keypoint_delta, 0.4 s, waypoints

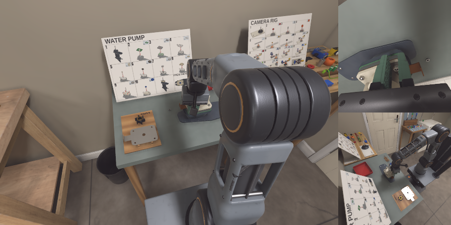R 96 491 452, 0 100 0, -100 0 -2, 15. Base. Head -14 49. Camera 590, 0 75 66, 100 0 0

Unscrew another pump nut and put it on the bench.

R487500506487500471516500530 B500500500
